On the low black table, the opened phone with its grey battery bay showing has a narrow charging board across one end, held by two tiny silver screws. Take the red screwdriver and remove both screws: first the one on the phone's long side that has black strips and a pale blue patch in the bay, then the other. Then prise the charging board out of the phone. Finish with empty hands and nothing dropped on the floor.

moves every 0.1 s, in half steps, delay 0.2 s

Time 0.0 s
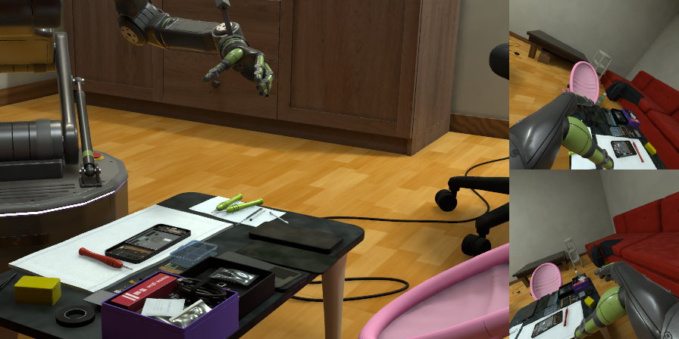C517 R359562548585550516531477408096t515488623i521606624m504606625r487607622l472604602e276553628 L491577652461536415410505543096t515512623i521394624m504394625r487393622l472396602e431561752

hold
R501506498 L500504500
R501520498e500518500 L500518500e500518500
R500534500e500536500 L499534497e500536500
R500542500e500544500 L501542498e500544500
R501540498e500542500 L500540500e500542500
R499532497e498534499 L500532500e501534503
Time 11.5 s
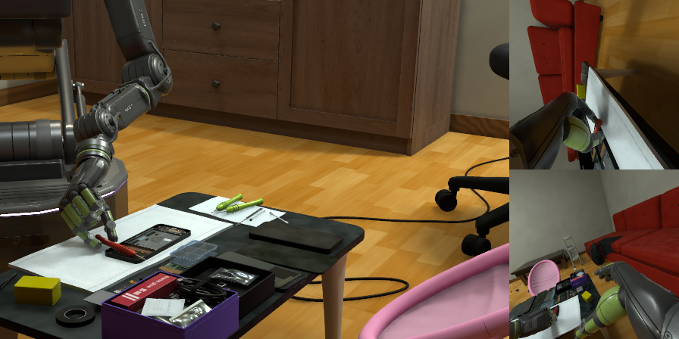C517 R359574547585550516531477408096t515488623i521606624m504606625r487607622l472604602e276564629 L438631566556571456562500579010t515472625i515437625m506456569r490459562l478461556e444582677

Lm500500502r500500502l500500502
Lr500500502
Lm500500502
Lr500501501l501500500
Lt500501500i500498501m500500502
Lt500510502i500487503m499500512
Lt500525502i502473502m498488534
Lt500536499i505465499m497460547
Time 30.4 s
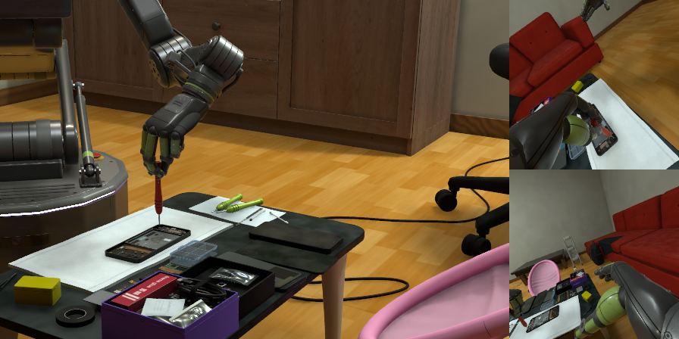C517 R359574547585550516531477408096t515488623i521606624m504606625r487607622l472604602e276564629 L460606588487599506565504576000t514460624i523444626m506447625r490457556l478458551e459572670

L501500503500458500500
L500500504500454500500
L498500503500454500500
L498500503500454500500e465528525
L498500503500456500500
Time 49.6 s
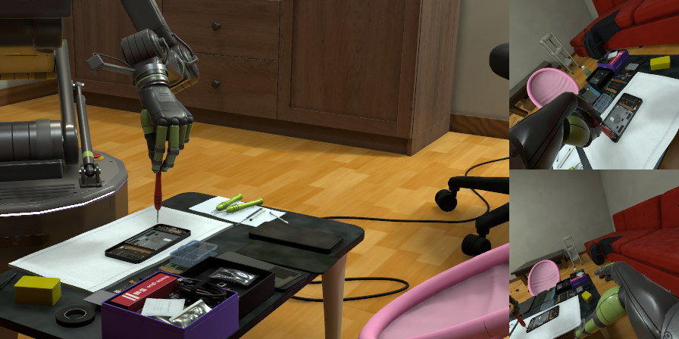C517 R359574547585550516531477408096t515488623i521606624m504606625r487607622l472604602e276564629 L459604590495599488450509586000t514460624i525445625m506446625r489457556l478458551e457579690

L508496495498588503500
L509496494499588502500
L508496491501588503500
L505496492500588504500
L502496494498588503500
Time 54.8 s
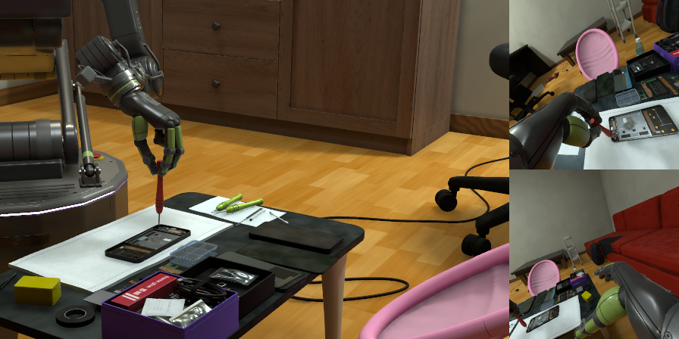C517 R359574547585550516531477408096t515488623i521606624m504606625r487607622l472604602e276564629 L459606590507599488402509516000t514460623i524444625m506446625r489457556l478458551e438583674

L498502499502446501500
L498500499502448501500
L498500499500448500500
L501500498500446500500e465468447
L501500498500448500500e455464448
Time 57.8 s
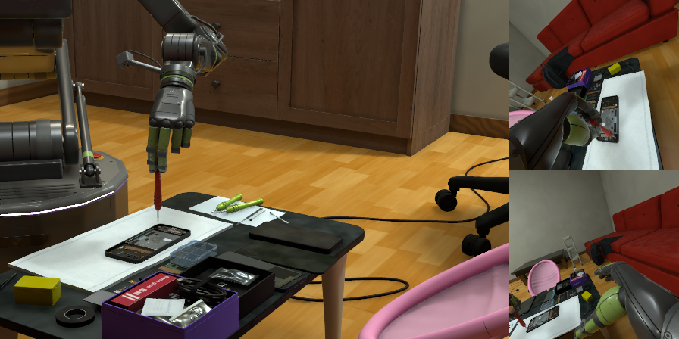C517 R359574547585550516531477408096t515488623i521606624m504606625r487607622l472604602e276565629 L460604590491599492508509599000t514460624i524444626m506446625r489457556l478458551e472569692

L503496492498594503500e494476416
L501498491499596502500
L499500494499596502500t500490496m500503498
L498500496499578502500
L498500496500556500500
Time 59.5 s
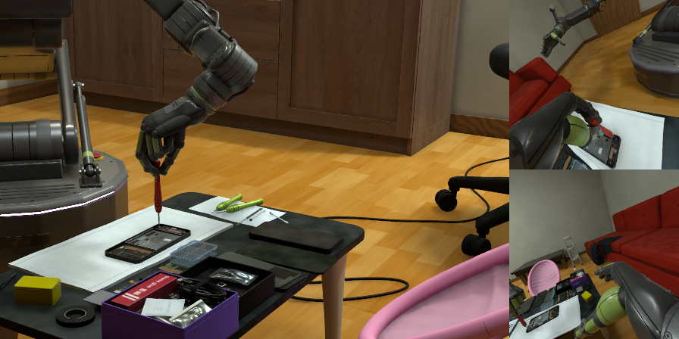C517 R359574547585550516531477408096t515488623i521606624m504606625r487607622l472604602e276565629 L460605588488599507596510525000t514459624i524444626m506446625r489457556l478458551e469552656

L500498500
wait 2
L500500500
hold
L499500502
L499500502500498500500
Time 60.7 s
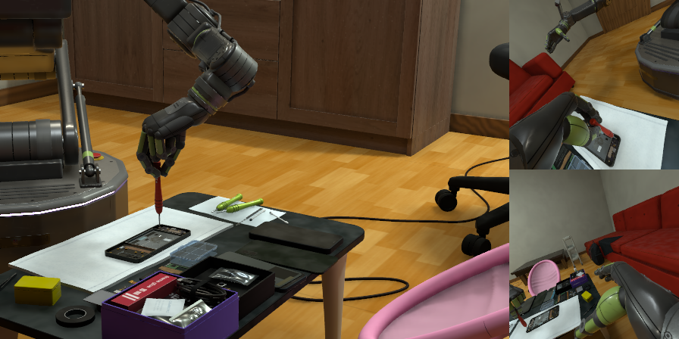C517 R359574547585550516531477408096t515488623i521606624m504606625r487607622l472604602e276565629 L460606588487599506593510534000t514459624i524444626m506446624r489457556l478458551e471555661

L501502503500446500500
L501502506500446500500
L501502506500446500500
L500502504500446500500
L500502504500446500500
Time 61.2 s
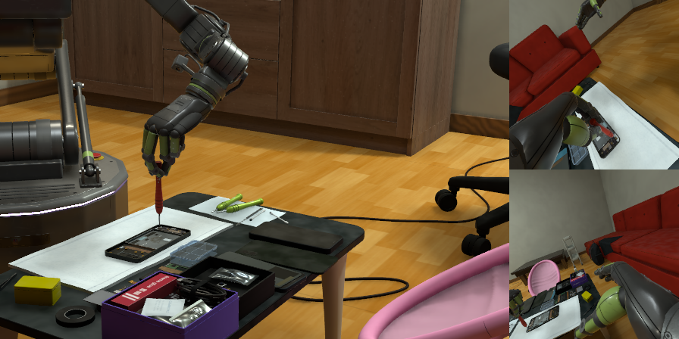C517 R359574547585550516531477408096t515488623i521606624m504606625r487607622l472604602e276565629 L461606588486599500567509574000t514459624i524444626m506445624r489457556l478458551e475561678

L500502504498446499500
L497502505498446499500
L497502505500446500500
L498502503500446500500
L498502503500446500500t501491497m500503499
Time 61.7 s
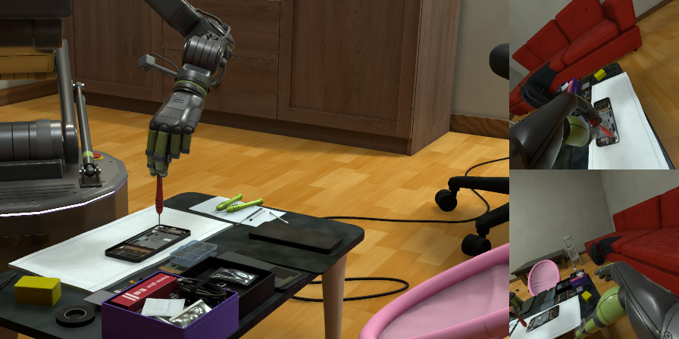C517 R359573547585550516531477408096t515488623i521606624m504606625r487607622l472604602e276565629 L461606589489599492522510597000t514459624i524444626m506445624r489457556l478458551e476565690

L496502502501446498500
L497502501501446498500
L497502501500446500500
L498502503500446500500
L496502502501446498500
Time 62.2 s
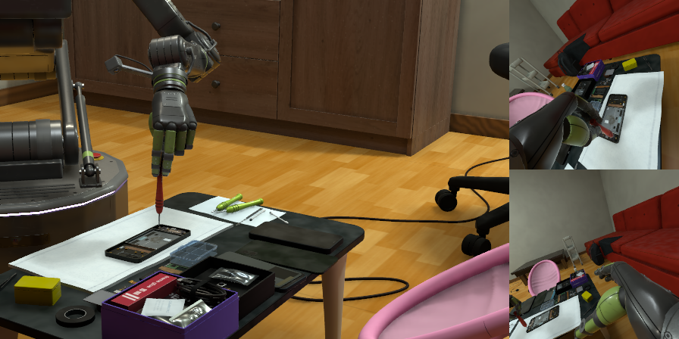C517 R359573547585550516531477408096t515488623i521606624m504606625r487607622l472604602e276565629 L460606590493599488472510596000t514459624i524444626m506445625r489457556l478458551e467574693

L496500500501446498500
L496500500500446500500e448520467
L497502501500446500500
L496502500501446498500
L496500500503446499500
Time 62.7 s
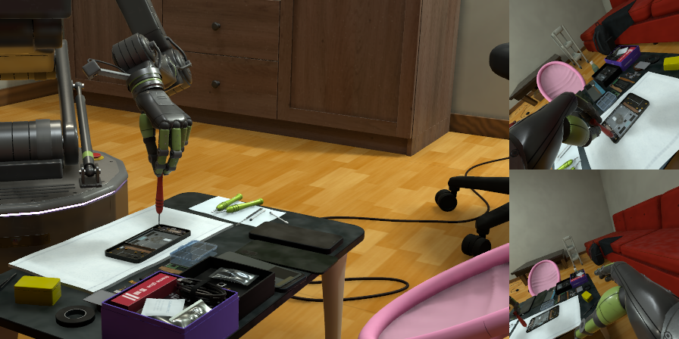C517 R359573547585550516531477408096t515488623i521606624m504606625r487607622l472604602e276564629 L460606590500599486429510570000t514459624i524444626m506445625r489457556l478458551e453582688

L496500500502446501500e453502451
L497502498500446500500e474492451
L498502499501446498500
L498500499501446498500e469488448
L497500498500446500500
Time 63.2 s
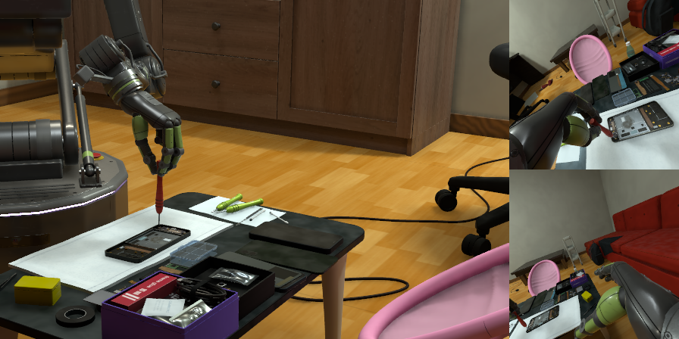C517 R359574547585550516531477408096t515488623i521606624m504606625r487607622l472604602e276564629 L459606590506599487406509532000t514459624i524444626m506445625r489457556l478458551e441583676

L498502499502446501500
L498502499502446501500
L498502499500448500500
L498502499500448500500
L501500498500446500500e456466446
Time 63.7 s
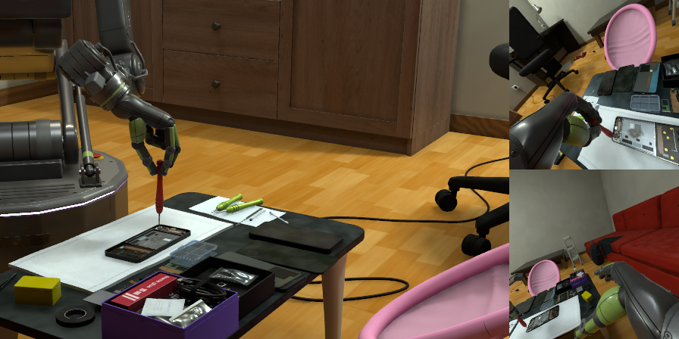C517 R359574547585550516531477408096t515488623i521606624m504606625r487607622l472604602e276565629 L459606590511599492402510481000t514459624i524444626m506445625r489457556l478458551e431579662

L501500498500448500500e446460447
L498502499500460500500e457464456
L498502499500472500500
hold
hold
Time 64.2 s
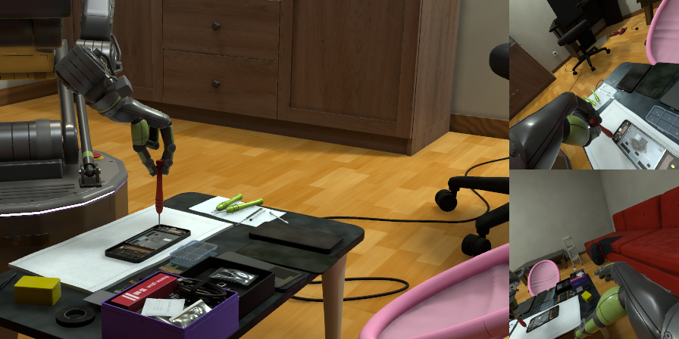C517 R359574547585550516531477408096t515488623i521606624m504606625r487607622l472604602e276564629 L459606589514599499425510435000t514459624i524444626m506445625r489457556l478458551e420569648

hold
L502496501t502492497e490498496
L502492501502504501500e488500500
L498488499503522499500e503514514
L498486496505544496500e525532535
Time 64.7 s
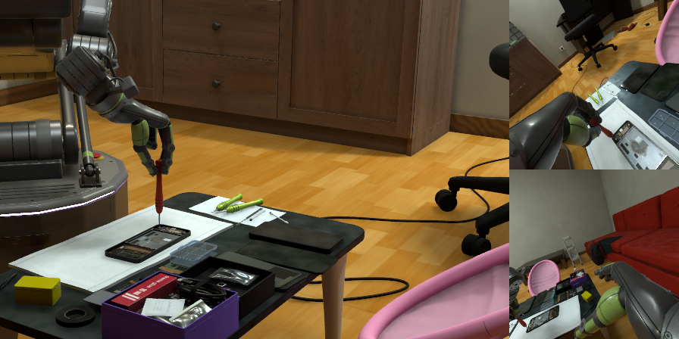C517 R359574547585550516531477408096t515488623i521606624m504606625r487607622l472604602e276564629 L459606589514599500429510430000t514459624i524444626m506445625r489457556l478458551e418567646

L500488500505568496500e553550562
L500496504503588499500e564560585
L498498506502596501500
L500498507499596502500
L503498507499596502500e571526597
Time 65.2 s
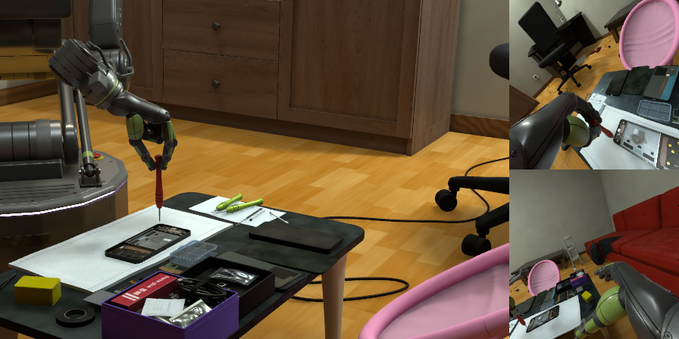C517 R359574547585550516531477408096t515488623i521606624m504606625r487607622l472604602e276565629 L458604589516599497408514464000t514460624i524444626m506445625r489457556l478458551e427577659

L503498507499596502500
L506498506499596502500
L508498505499596502500
L511498505499596502500
L512496503499596502500
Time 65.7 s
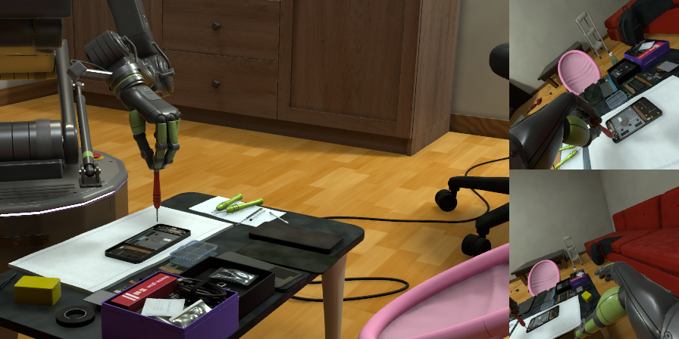C517 R359574547585550516531477408096t515488623i521606624m504606625r487607622l472604602e276564629 L458604590506599486421513560000t514460624i524444626m506445625r489457556l478458551e447583684

L512496500499592502500
L511496497498588503500
L512496496500584504500
L512496496500582504500e544448468
L511496493499582502500e516472451
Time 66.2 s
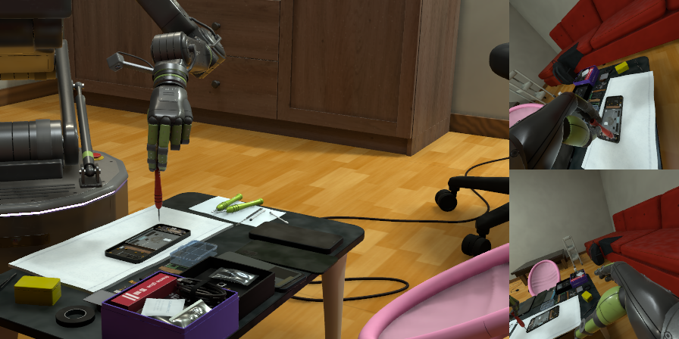C517 R359573547585550516531477408096t515488623i521606624m504606625r487607622l472604602e276564629 L459604591494599487498513599000t514460624i524444626m506446625r489457556l478458551e473568695

L507496493499584502500
L505498492499588502500
L503500492499592502500
L500500493499588502500
L500500493499568502500
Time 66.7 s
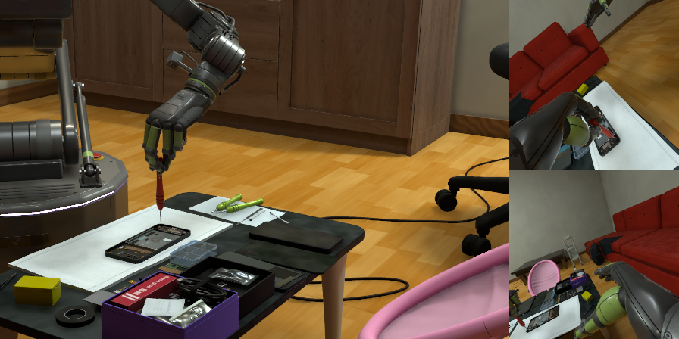C517 R359574547585550516531477408096t515488623i521606624m504606625r487607622l472604602e276565629 L461604590486599497570512571000t514460624i524444626m506446625r489457556l478458551e478559680

L500502496500544500500
L500500500501520498500
hold
hold
hold
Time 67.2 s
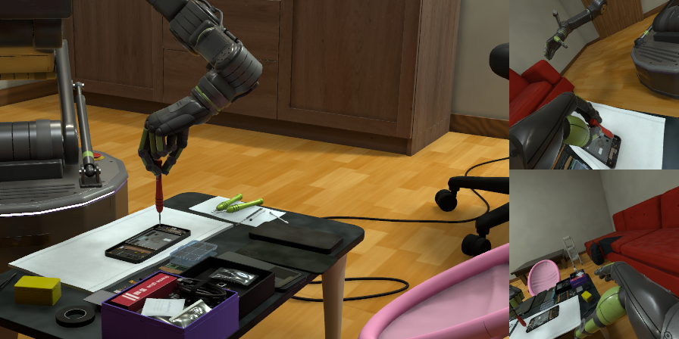C517 R359574547585550516531477408096t515488623i521606624m504606625r487607622l472604602e276565629 L461605589485599504596514525000t514460624i524444626m506446625r489457556l478458551e471552659

hold
L498498499
hold
hold
L500498500
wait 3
L497498501
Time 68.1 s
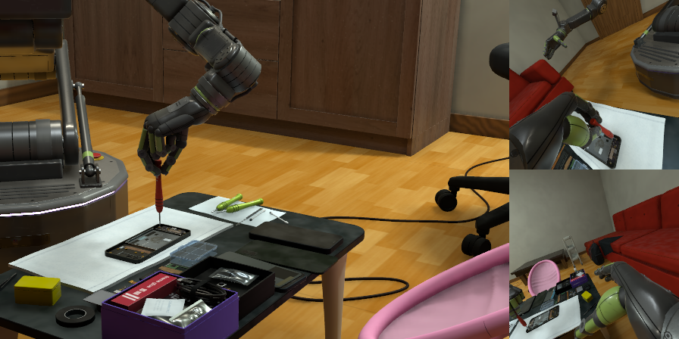C517 R359574547585550516531477408096t515488623i521606624m504606625r487607622l472604602e276565629 L460605588485599505596513525000t514460624i524444626m506446625r489457556l478458551e471552658

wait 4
L501498503
hold
hold
hold
L500496500
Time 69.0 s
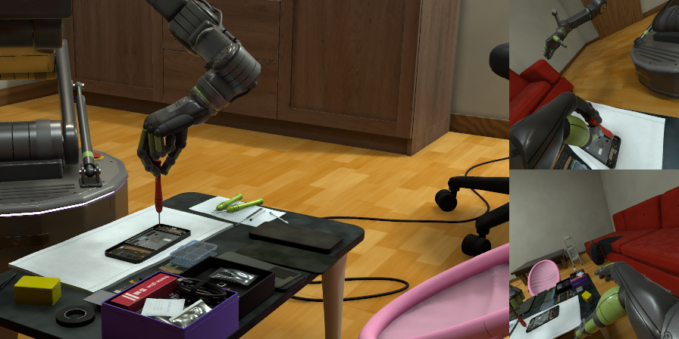C517 R359574547585550516531477408096t515488623i521606624m504606625r487607622l472604602e276565629 L460605589485599505596513525000t514460624i524444626m506446625r489457556l478458551e471553659

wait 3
L498500499
L498504499
hold
L501500503499498502500
L502500504499488502500
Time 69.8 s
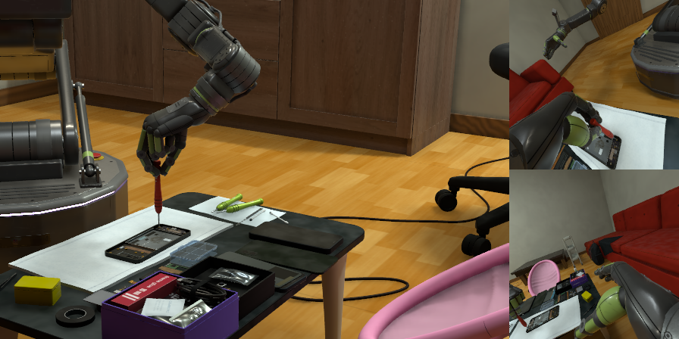C517 R359574547585550516531477408096t515488623i521606624m504606625r487607622l472604602e276565629 L460606588485599505596513525000t514460624i524444626m506446625r489457556l478458551e471553658

L502500504499476502500
L501500506499462502500
L501500506500452500500
L498500506500448500500
L498500506500448500500
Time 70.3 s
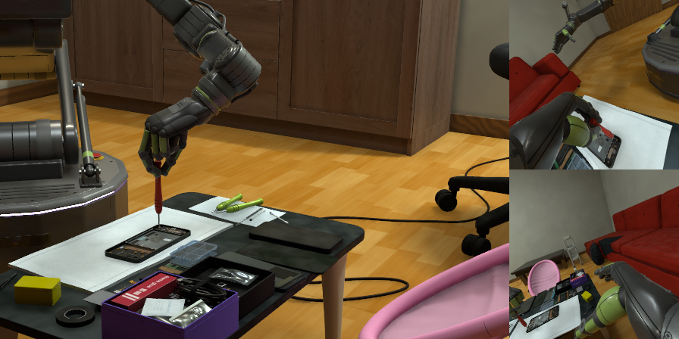C517 R359574547585550516531477408096t515488623i521606624m504606625r487607622l472604602e276565629 L460606589483599501590515541000t514460624i524444626m506446625r489457556l478458551e473556666

L498500506500448500500
L498500506500446500500
L498500503500446500500
L498502503498448499500
L497502505498448499500
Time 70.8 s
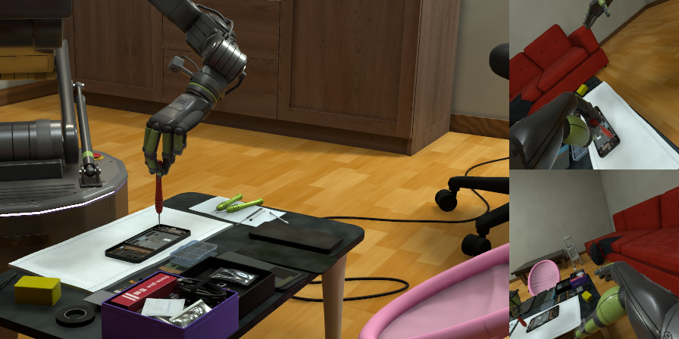C517 R359574547585550516531477408096t515488623i521606624m504606625r487607622l472604602e276565629 L460606590485599494560514579000t514460624i524444626m506446625r489457556l478458551e478561684

L497500505500448500500
L496500502500448500500
L494502501500448500500t501492498
L494500501500448500500
L494500501500448500500
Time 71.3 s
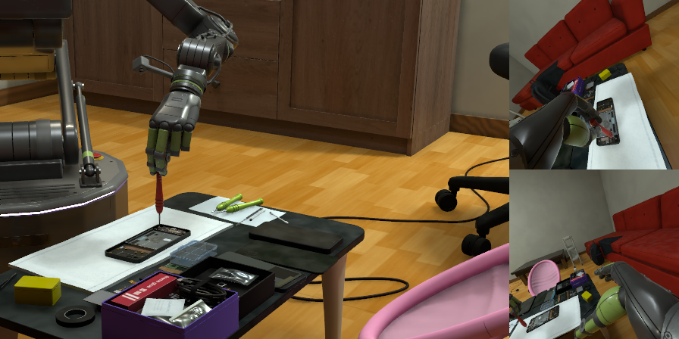C517 R359573547585550516531477408096t515488623i521606624m504606625r487607622l472604602e276565629 L460606590489599488520514597000t514460624i524444626m506446625r489457556l478458551e478564694

L496502500500448500500
L496500500501446498500
L496500500501446498500
L496500500500448500500
L496500500500448500500
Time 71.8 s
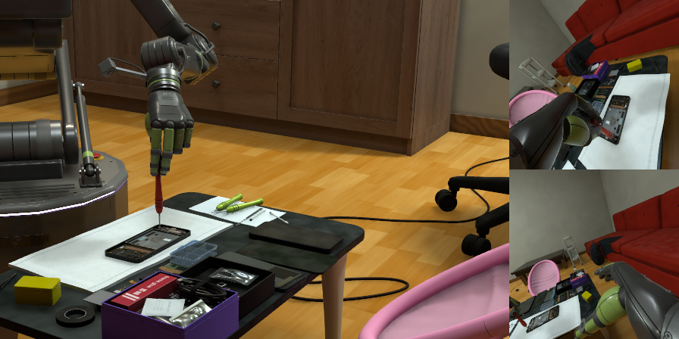C517 R359573547585550516531477408096t515488623i521606624m504606625r487607622l472604602e276565629 L459606590496599484471515595000t514460624i524444626m506446625r489457556l478458551e465575695

L496500500501448498500
L495500497501448498500
L495500497501448498500
L495502497503448499500e447506453
L495500497503448499500e465496450
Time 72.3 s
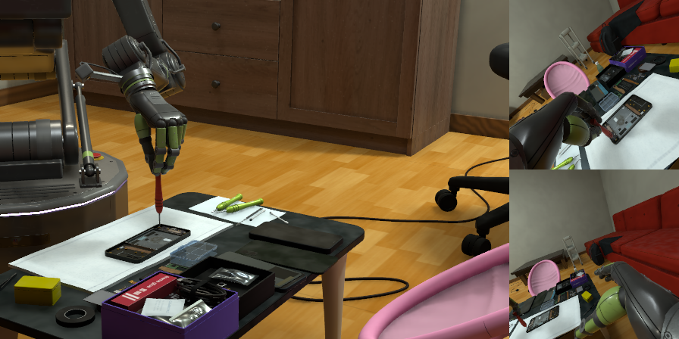C517 R359574547585550516531477408096t515488623i521606624m504606625r487607622l472604602e276565629 L459606590505598483426515566000t514460624i524444626m506446625r489457556l478458551e448584687

L497500498501448498500e476490447
L499500497500448500500
L498500496500448500500
L498500496500448500500
L499500497502448501500
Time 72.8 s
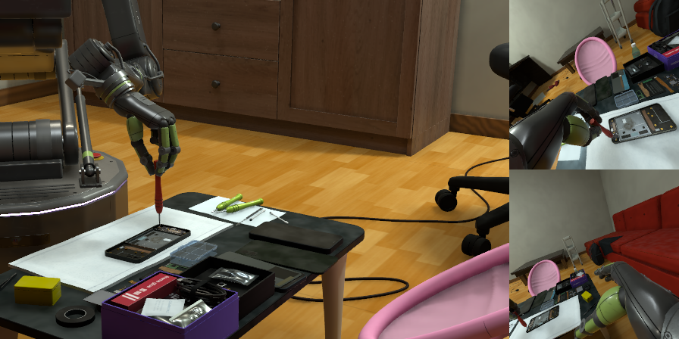C517 R359574547585550516531477408096t515488623i521606624m504606625r487607622l472604602e276564629 L458606589512599488404515522000t514460624i524444626m506446625r489457556l478458551e438583674

L499500497502450501500
L499500497501450498500e476472447
L501502498500448500500
L504500498500448500500
L502500497500452500500e466462448
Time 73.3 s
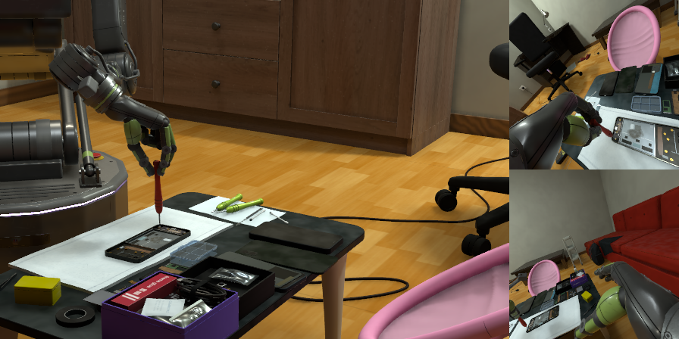C517 R359574547585550516531477408096t515488623i521606624m504606625r487607622l472604602e276564629 L458606589516599496405515474000t514460624i524444626m506446625r489457556l478458551e428577659

L501502498500462500500e465466459
L500502500500474500500
L502500501500486500500
L502500501
hold
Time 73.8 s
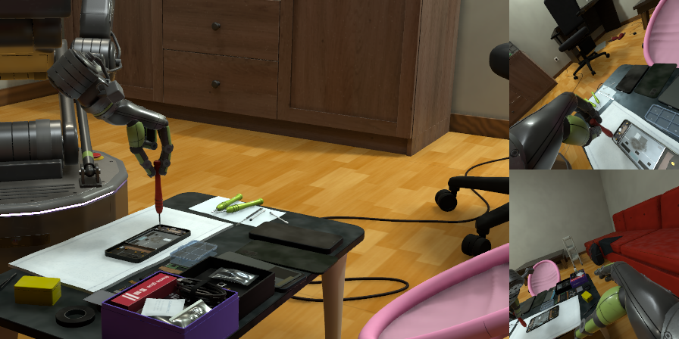C517 R359574547585550516531477408096t515488623i521606624m504606625r487607622l472604602e276564629 L458606588517599503422515439000t514460624i524444626m506446625r489457556l478458551e421568647

hold
L502496501e488502500
L503490502499504502500e486504503
L502488504498522503500e506524525
L501486506498544503500e535542550
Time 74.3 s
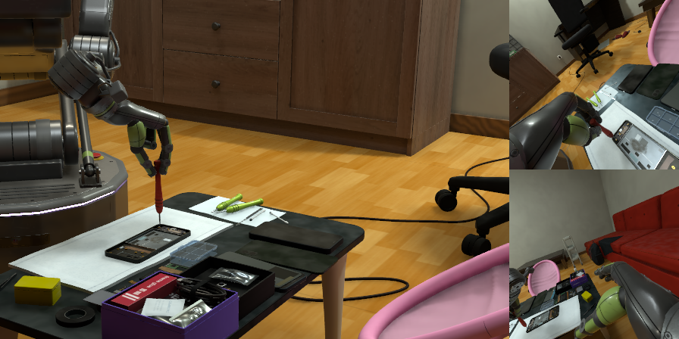C517 R359574547585550516531477408096t515488623i521606624m504606625r487607622l472604602e276565629 L458606588517599503424515437000t514460624i524444626m506446625r489457556l478458551e420568646

L501490506499568502500e559554572
L501494506500586500500e571552587
L500498507500594500500
L501498506499594502500e573530594
L501500506499594502500
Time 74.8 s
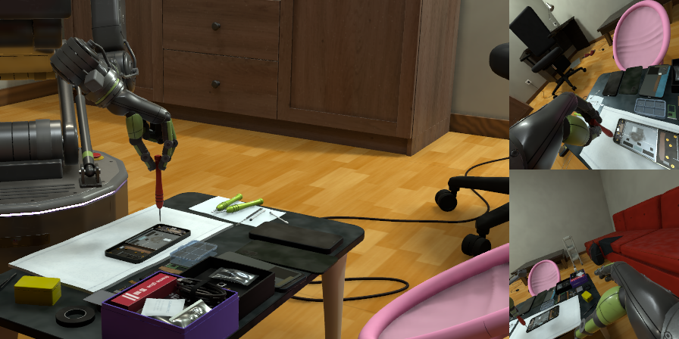C517 R359574547585550516531477408096t515488623i521606624m504606625r487607622l472604602e276565629 L458604589514599495403513480000t514460624i524444626m506445625r489457556l478458551e430578661

L504498505500594500500e571508587
L507498504500594500500
L510498504499592502500
L511496502498592503500
L511496502498594503500e608438547
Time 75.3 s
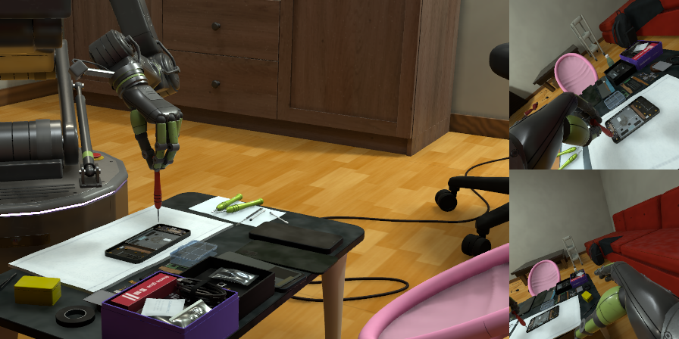C517 R359574547585550516531477408096t515488623i521606624m504606625r487607622l472604602e276565629 L458604590505599486424513564000t514460624i524444626m506445625r489457556l478458551e450582685

L512498500499590502500
L511496497499586502500
L510494495498584503500
L510494495498580503500e536454469
L510496495499580502500e510476450
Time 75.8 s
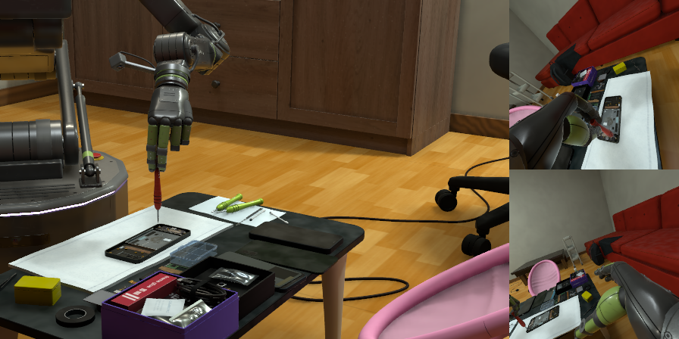C517 R359574547585550516531477408096t515488623i521606624m504606625r487607622l472604602e276565629 L459604590493599488501512599000t514460624i524444626m506446625r489457556l478458551e476566694

L507498493499582502500
L504496490499584502500
L501500491499590502500
L500500493499586502500
L500502496500566500500
